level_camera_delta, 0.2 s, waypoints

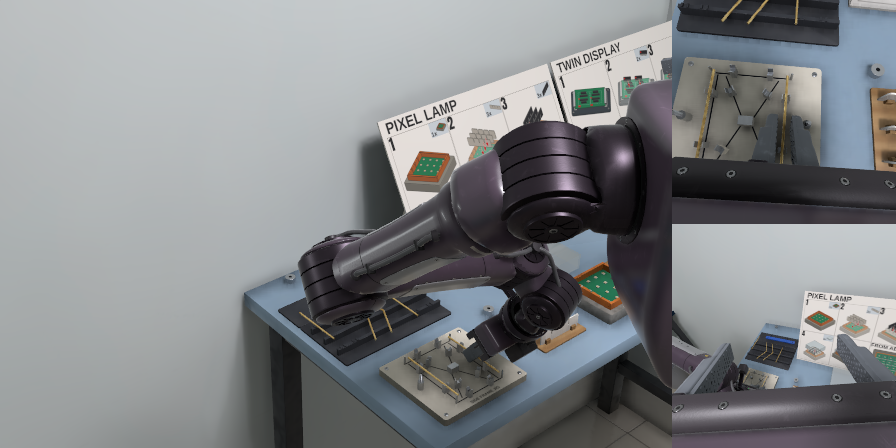R 428 528 1250, -81 37 46, 50 2 87, 110. L 211 960 1224, -37 80 48, 79 0 62, 13. Base. Camera 991, 0 51 86, 100 0 0

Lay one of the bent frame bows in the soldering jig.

R500500500500500500500 L500500500500500500500 B500500500
